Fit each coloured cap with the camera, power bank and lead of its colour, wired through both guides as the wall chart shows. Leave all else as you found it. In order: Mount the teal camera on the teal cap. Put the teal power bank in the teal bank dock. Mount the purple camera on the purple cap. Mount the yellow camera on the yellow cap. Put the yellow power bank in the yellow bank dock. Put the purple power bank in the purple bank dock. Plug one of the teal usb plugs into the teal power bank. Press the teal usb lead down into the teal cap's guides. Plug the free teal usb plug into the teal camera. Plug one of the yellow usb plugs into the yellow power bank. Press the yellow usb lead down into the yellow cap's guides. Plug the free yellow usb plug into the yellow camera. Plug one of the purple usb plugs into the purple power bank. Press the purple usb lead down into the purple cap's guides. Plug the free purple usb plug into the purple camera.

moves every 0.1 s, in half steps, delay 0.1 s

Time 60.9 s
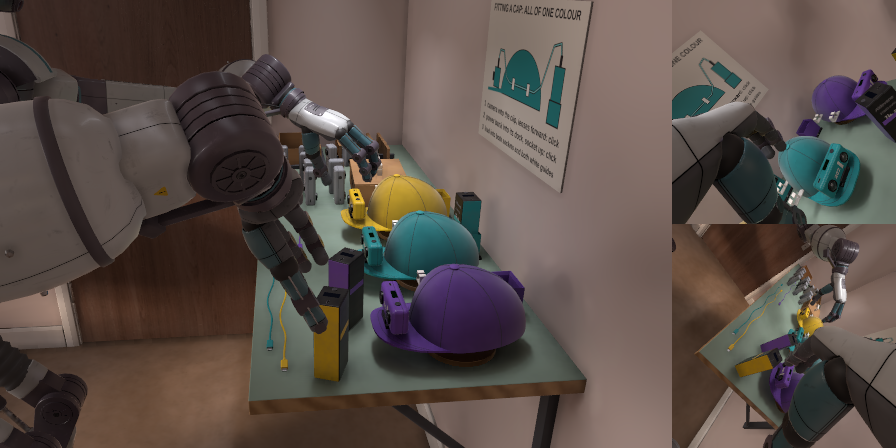C524 R491587395542591504491500600119t521486652i530630654m506630655e371557333 L503594520539592504424529558084t521494653i529390655m506390654e410580631

L485502403513536494500e538492459
L487500403513538494500
L486500405513538492500
L484502405511538491500
L484500405511536491500
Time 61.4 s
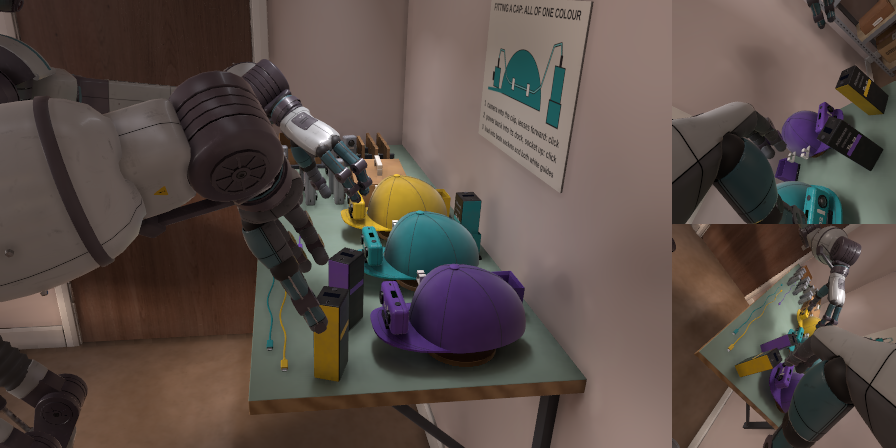C524 R491586395542591504491500600119t521486652i530630654m506630655e371557333 L499595496546589502449525582084t521494653i529390655m506390654e420578619

L486500405513536494500e540478445
L487502403513536494500e540474441
L485502403513536492500e538476441
L484508405513536492500
L486510407513538492500
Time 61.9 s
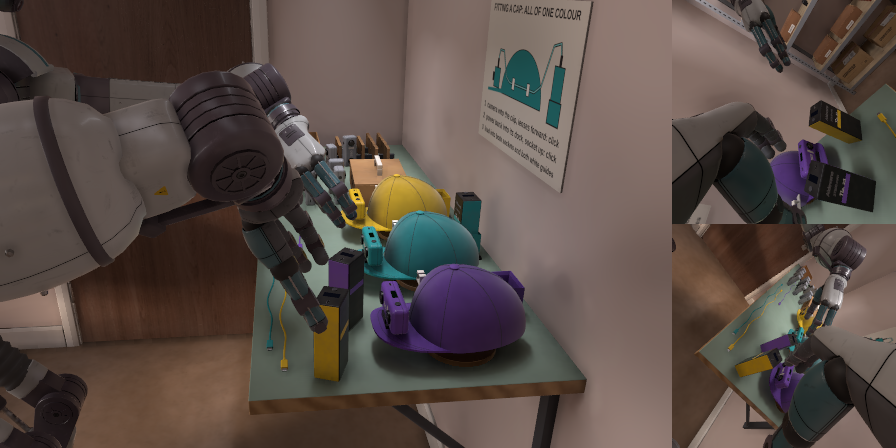C524 R491587395542591504491500600119t521486652i530630654m506630655e371557333 L496595472552585496479517596084t521494653i529390655m506390654e430573603

L486516407511538493500
L486524409513536494500
L488530412513536494500e528488427
L489528416511534491500
L489528428509530493500
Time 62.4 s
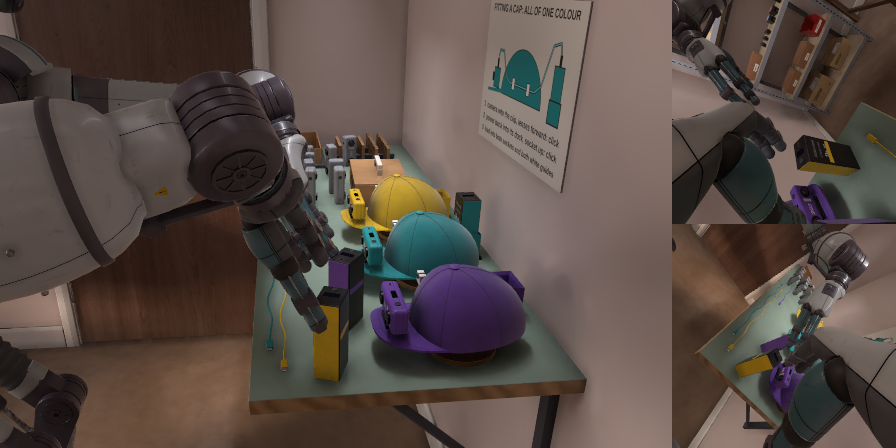C524 R491586395542591504491500600119t521486652i530630654m506630655e371557333 L493600449555583489511506599084t521494653i529390655m506390654e437570586

L491522444507524495500
L493516461506516497500
L497510477504510499500
L497504490
L500500498
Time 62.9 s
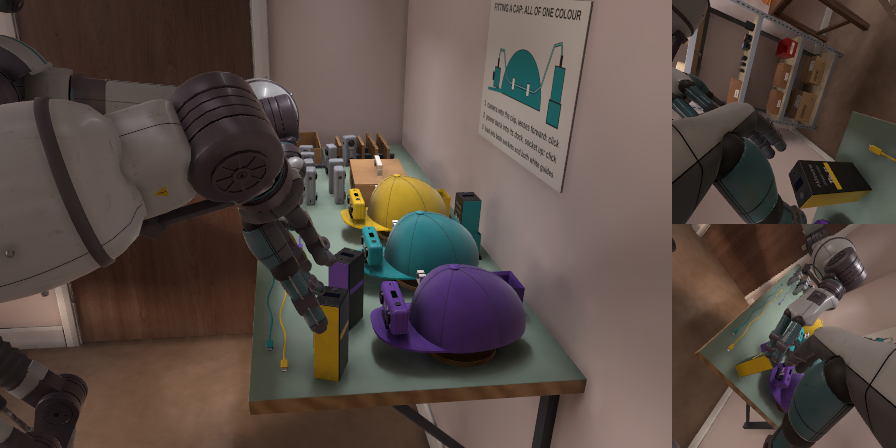C524 R491586395542591504491500600119t521486652i530630654m506630655e371557333 L491604438556582485527499596084t521494653i529390655m506390654e439571577

hold
hold
L504522501t501497500
L510544501500498500500t501492500i500503500m500502500
L514558502t500497500i500502500m500501500
